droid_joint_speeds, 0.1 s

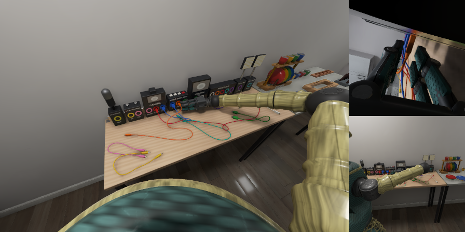R joints 97 38 55 91 23 -61 -35, 731 -8 901, -27 96 -2, 0 -2 -100, 23. Torso joints 566. Base. Head 5 46. Camera 131 6 1416, 70 6 -72, 8 -100 0

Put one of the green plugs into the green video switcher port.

[0.04, 0.07, -0.03, 0.00, -0.03, -0.07, 0.03, 0.79, 0.000, 0.000, 0.000, 0.00, 0.00, 0.00]
